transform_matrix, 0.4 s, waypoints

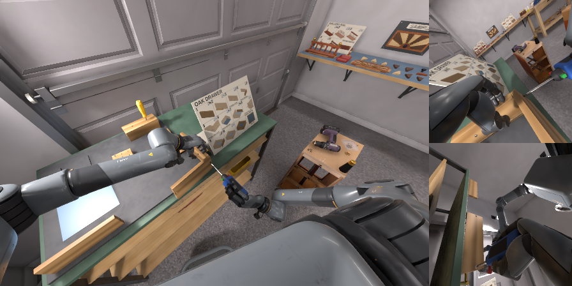R 349 -186 39, 93 36 8, -33 73 60, 36, tips 14 20 123, 26 70 125, 6 75 124, -14 68 122. L 532 -90 97, 6 -14 -99, -40 90 -15, 30, tips 17 -24 123, 26 -69 124, 6 -71 125, -15 -70 121. Base. Camera 117 -26 635, 63 -22 -75, -33 -94 0
right matrix: -0.161 -0.330 0.930 0.349 0.583 0.729 0.359 -0.186 -0.797 0.600 0.075 0.039; gripper: 0.036; thumb: 0.014 0.020 0.123; index: 0.026 0.070 0.125; middle: 0.006 0.075 0.124; ring: -0.014 0.068 0.122
left matrix: -0.915 -0.399 0.064 0.532 -0.405 0.904 -0.139 -0.090 -0.002 -0.153 -0.988 0.097; gripper: 0.030; thumb: 0.017 -0.024 0.123; index: 0.026 -0.069 0.124; middle: 0.006 -0.071 0.125; ring: -0.015 -0.070 0.121
base: 0.000 0.000 0.000

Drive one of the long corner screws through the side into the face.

right matrix: -0.162 -0.326 0.931 0.361 0.589 0.725 0.357 -0.184 -0.792 0.606 0.075 0.040; gripper: 0.022; thumb: 0.023 0.064 0.105; index: 0.024 0.043 0.115; middle: 0.006 0.058 0.119; ring: -0.014 0.066 0.121
left matrix: -0.914 -0.405 0.018 0.528 -0.405 0.910 -0.090 -0.084 0.020 -0.090 -0.996 0.068; gripper: 0.029; index: 0.026 -0.069 0.125; middle: 0.006 -0.069 0.127; ring: -0.014 -0.069 0.121
